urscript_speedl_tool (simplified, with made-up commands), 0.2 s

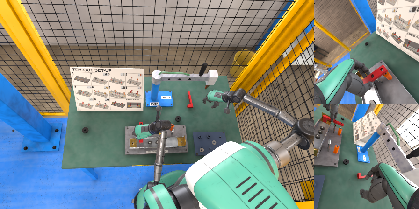R 404 1168 588, 0 100 0, -87 0 49, 19, tips 15 23 124, 15 70 125, 7 44 74, -10 40 66, -21 39 60. L 8 1218 416, -1 100 4, 100 0 2, 16, tips 15 -32 123, 23 -63 125, 5 -63 124, -11 -43 56, -22 -42 51. Base. Camera 1336, 7 89 44, 100 -8 0

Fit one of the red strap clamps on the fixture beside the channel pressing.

right: speedl(in_tool([0.000, 0.000, 0.000, 0.00, 0.00, 0.00]), a=5)
right: rq_move(203)
right: set_thumb([0.000, 0.000, 0.000])
right: set_index([0.000, 0.000, 0.000])
right: set_middle([0.000, 0.000, 0.000])
right: set_ring([0.000, 0.000, 0.000])
right: set_little([0.000, 0.000, 0.000])
left: speedl(in_tool([-0.001, 0.000, 0.031, 0.00, 0.00, 0.00]), a=5)
left: rq_move(252)
left: set_thumb([0.000, 0.000, 0.000])
left: set_index([0.000, 0.000, 0.000])
left: set_middle([0.000, 0.000, 0.000])
left: set_ring([0.000, 0.000, 0.000])
left: set_little([0.000, 0.000, 0.000])
set_base([0.000, 0.000, 0.00])
